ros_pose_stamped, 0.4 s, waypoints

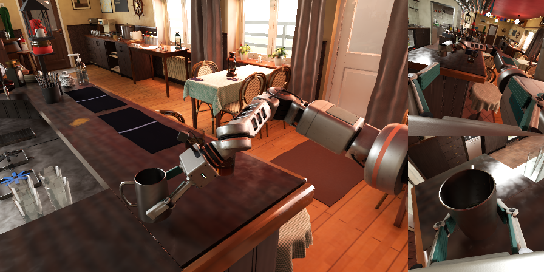R 675 -603 82, 78 -34 -53, -40 -92 1, 82. L 335 75 298, 3 -100 -7, -100 -4 1, 144. Camera 925 -64 539, -56 -70 -44, -77 64 -4
right_pose: {position: {x: 0.6749, y: -0.6034, z: 0.0820}, orientation: {x: 0.857, y: -0.174, z: 0.475, w: 0.103}}
right_gripper: {position: 0.0816}
left_pose: {position: {x: 0.3346, y: 0.0751, z: 0.2983}, orientation: {x: 0.529, y: -0.507, z: 0.488, w: 0.474}}
left_gripper: {position: 0.1440}

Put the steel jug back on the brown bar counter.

right_pose: {position: {x: 0.7041, y: -0.5860, z: 0.0493}, orientation: {x: 0.859, y: -0.165, z: 0.476, w: 0.094}}
right_gripper: {position: 0.0720}
left_pose: {position: {x: 0.3343, y: 0.0753, z: 0.2984}, orientation: {x: 0.528, y: -0.508, z: 0.488, w: 0.475}}
